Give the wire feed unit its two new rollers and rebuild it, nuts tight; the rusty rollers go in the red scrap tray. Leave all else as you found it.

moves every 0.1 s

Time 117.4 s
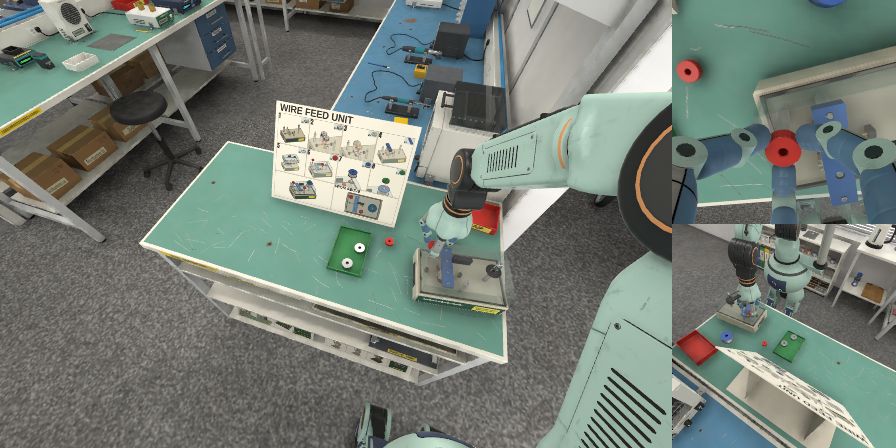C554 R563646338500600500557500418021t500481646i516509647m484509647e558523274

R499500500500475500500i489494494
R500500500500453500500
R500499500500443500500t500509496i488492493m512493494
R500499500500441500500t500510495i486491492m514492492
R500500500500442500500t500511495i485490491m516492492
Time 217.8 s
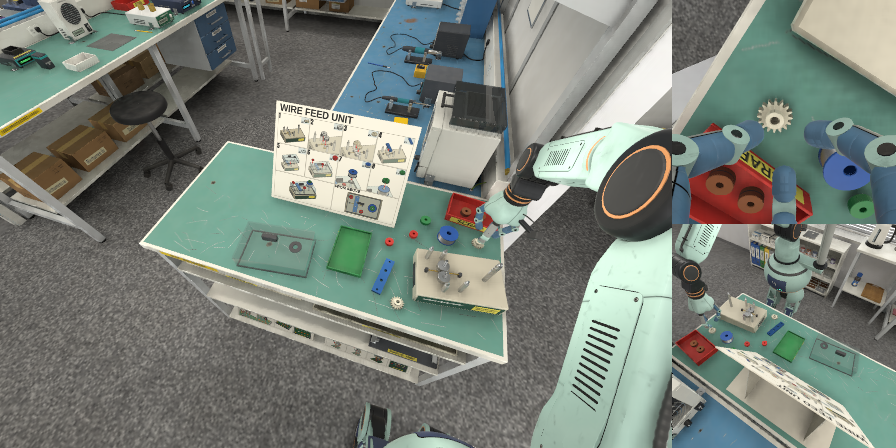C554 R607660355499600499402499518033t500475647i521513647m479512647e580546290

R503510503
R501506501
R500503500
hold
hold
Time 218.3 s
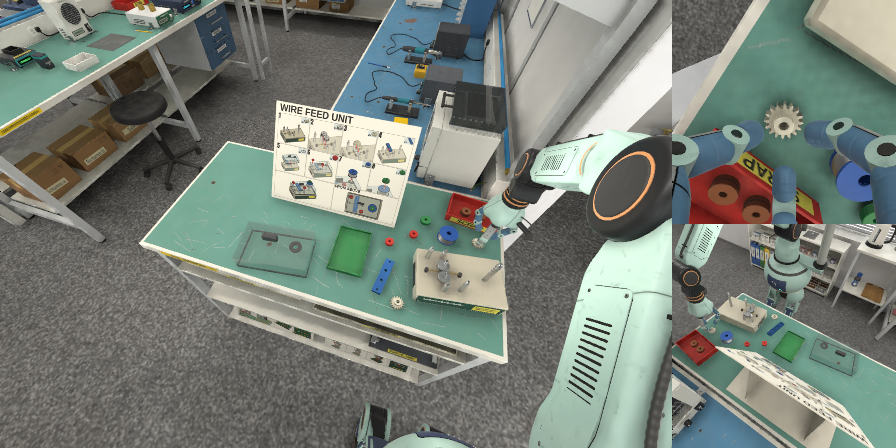C554 R608663356499600500402499518033t500475647i521513647m479512647e581548292

R500503500
R500507500
R500511500
R500513500
R500514500
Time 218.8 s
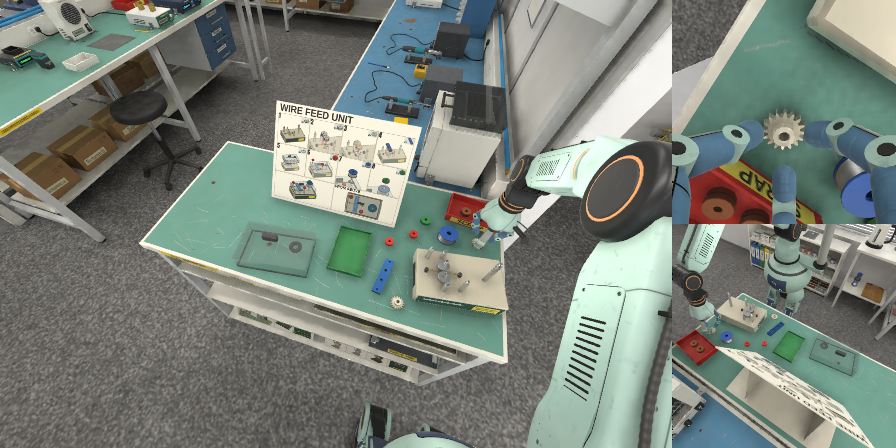C554 R608668356499600500402499518033t500475647i521513647m479513647e581551293

R500513500
R500510501
R500507500
R500504500
hold
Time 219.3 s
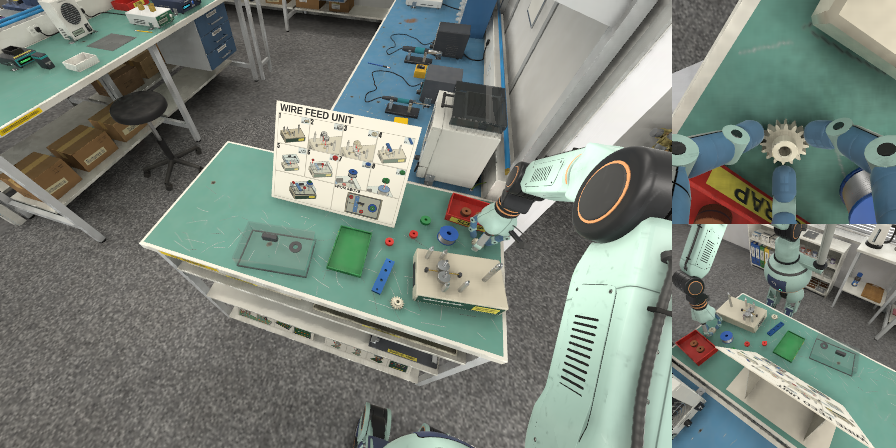C554 R608672356499600500402499518033t500475647i521513647m479513647e582554294

hold
Rt500505500i495497500m505497500
hold
Rt500505500m505497500
Rt500503499i496497498m504497498
Rt500505497i492495495m508495495
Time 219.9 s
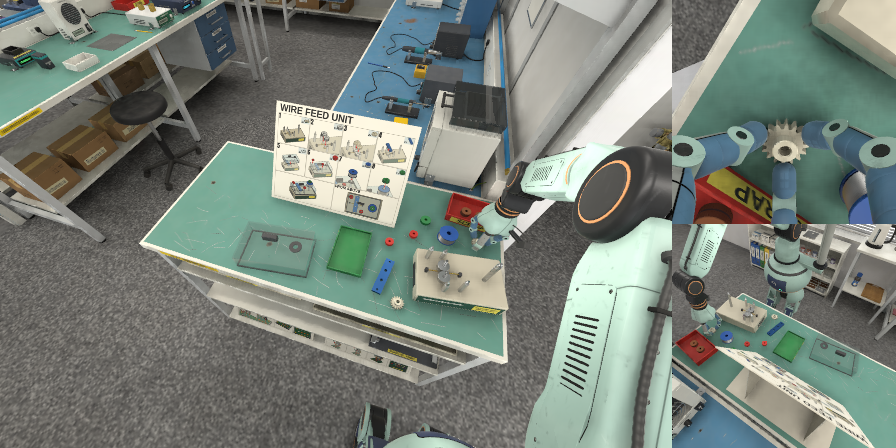C554 R608672356499600500402499518029t500478647i519512648m481511648e582554294

hold
Rt500507497i492496497m508495497
R500498500i493497498m507496498
R500493500t500505499i492496497m508496497
R500489500t500506498i491495496m509495496
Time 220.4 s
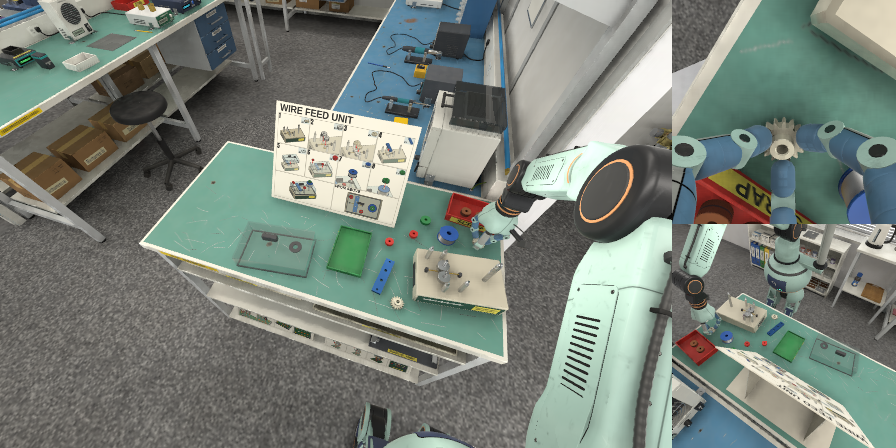C554 R608670356499600500402499518021t500482645i516509646m484509646e582553294

R500488499i490495496m511495495
R500491500i490495495
R500495501
hold
hold
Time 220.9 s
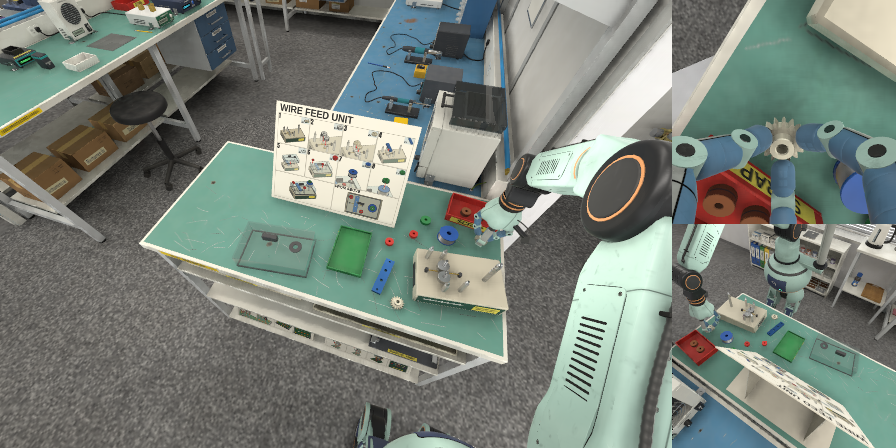C554 R608667356499600500402499518021t500482646i516509646m484509646e581550293

hold
R498492498
R495483495
R488475489
R480472482
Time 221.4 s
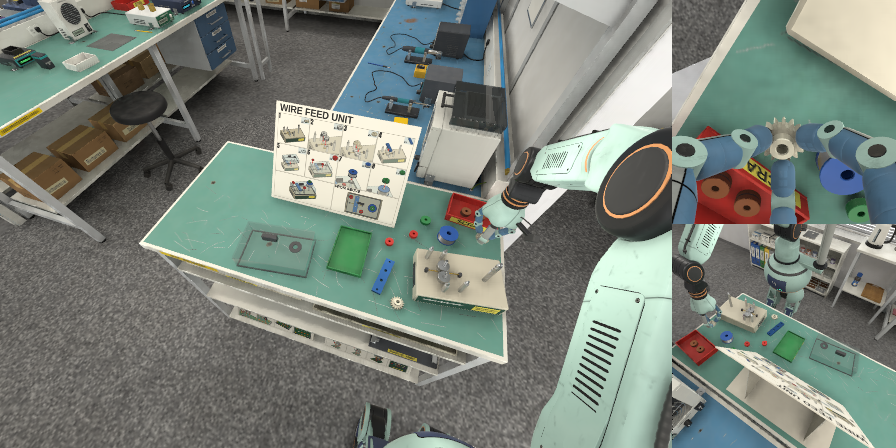C554 R604658352500600500402500519021t500482646i516509646m484509646e579544289

R472472475
R468474471
R464477468
R463480467
R462484466
